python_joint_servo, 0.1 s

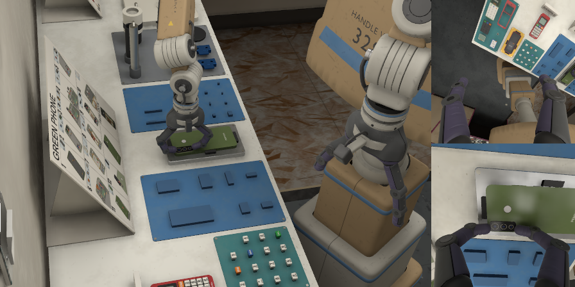R joints 61 61 -108 102 -49 -22 -25, 257 -393 16, 0 1 -100, -88 48 0, 38, tips 0 -28 127, 0 26 128. L joints 129 10 -107 89 -82 38 -104, 387 136 416, 0 0 -100, 0 -100 0, 126, tips 0 75 146, 0 -74 147. Torso joints 597. Base. Camera 1002 403 1096, -53 -49 -69, -72 69 6
right.servo_j([1.071, 1.057, -1.893, 1.787, -0.847, -0.385, -0.444])
right.gripper.move(0.038)
right.move_thumb(0.000, -0.028, 0.127)
right.move_index(0.000, 0.026, 0.128)
left.servo_j([2.250, 0.183, -1.870, 1.559, -1.425, 0.662, -1.819])
left.gripper.move(0.126)
left.move_thumb(0.000, 0.075, 0.146)
left.move_index(0.000, -0.074, 0.147)
torso.move(0.597)
base.move(0.000, 0.000, 0.000)

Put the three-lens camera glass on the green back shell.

right.servo_j([1.075, 1.065, -1.891, 1.797, -0.855, -0.383, -0.439])
right.gripper.move(0.043)
right.move_thumb(0.000, -0.031, 0.128)
right.move_index(0.000, 0.029, 0.128)
left.servo_j([2.252, 0.186, -1.867, 1.565, -1.426, 0.661, -1.815])
